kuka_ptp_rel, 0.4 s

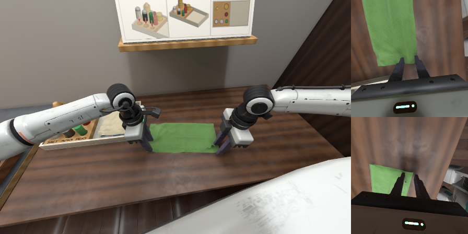R joints 80 78 -97 132 79 -72 161, 325 -274 829, 4 13 -99, -96 27 0, 33. L joints 76 17 -87 91 -99 82 -33, 436 -8 824, -4 -14 -99, -96 28 0, 36. Torso joints 338. Base. Head -19 49. Camera 144 -25 1305, 62 -21 -75, -32 -95 0

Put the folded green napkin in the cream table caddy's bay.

R: PTP_REL {A1 2.13, A2 -2.60, A3 1.99, A4 0.73, A5 1.19, A6 -4.69, A7 -6.41}
R: GRIP(39.4)
L: PTP_REL {A1 1.31, A2 0.44, A3 1.83, A4 0.87, A5 -0.06, A6 0.51, A7 9.94}
L: GRIP(42.4)
